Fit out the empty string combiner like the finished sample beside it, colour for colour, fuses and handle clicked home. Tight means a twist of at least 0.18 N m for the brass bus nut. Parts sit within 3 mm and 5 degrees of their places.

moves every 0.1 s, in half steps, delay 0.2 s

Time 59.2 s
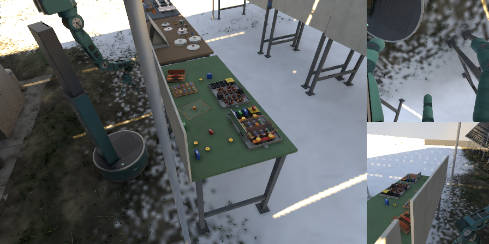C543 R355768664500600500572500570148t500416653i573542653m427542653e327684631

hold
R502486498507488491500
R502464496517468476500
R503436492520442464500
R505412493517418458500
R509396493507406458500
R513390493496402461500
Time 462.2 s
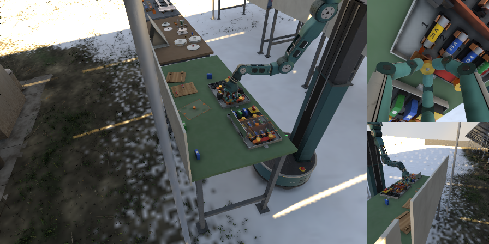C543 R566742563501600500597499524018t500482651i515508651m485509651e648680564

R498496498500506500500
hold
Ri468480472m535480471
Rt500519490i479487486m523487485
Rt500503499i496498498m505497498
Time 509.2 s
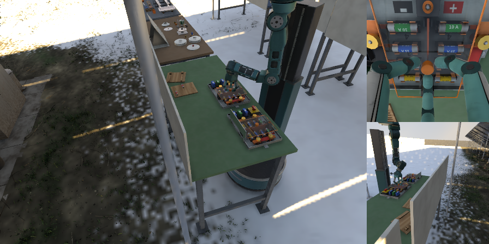C543 R569737589500600501474501403031t500475651i521512651m480512651e624685542

hold
R500494500t500499500
R496470504
R493442505
R489414509
R491402509
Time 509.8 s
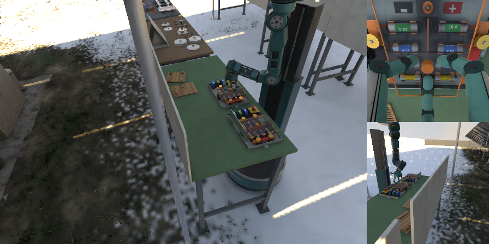C543 R569734589500600501474501403039t500472652i524514652m476514652e623685542

R500412500
R513436489
R514466487
hold
hold
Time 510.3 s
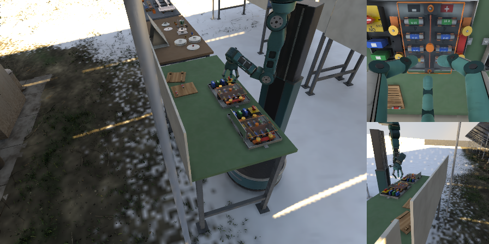C543 R568713589499600501474501403039t500472652i524514652m476514652e617686545

hold
hold
hold
hold
hold
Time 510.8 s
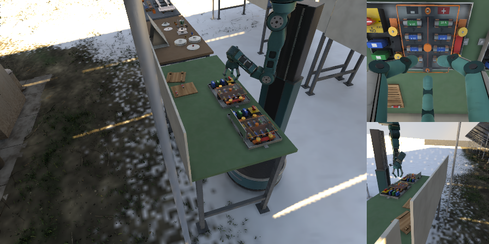C543 R569712588500600501474501403039t500472652i524514652m476514652e617686545

hold
hold
hold
hold
hold
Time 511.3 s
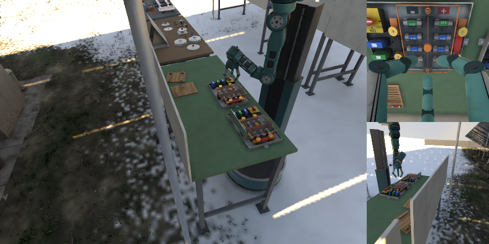C543 R569712588500600501474501403039t500472652i524514652m476514652e617686545

hold
hold
hold
hold
hold
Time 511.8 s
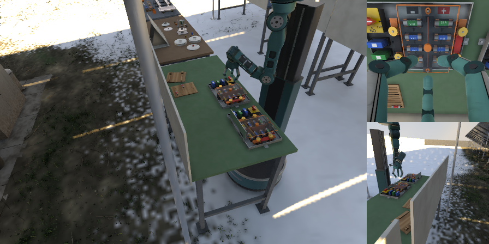C543 R569712588500600501474501403039t500472652i524514652m476514652e617686545

done
